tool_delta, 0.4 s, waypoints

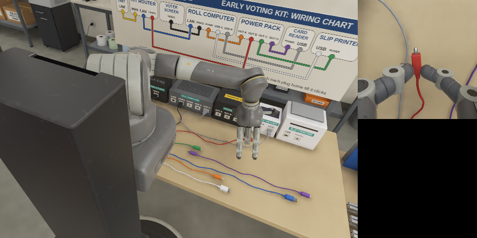R 332 684 680, 19 98 0, -20 4 -98, 8, tips 0 -17 175, 30 95 176, 0 14 177, -30 102 173. Base. Camera 775, 4 66 75, 100 -6 0

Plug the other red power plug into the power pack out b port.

R465475495514512452492t500510496i500500500m500485494r500493503 B500500500
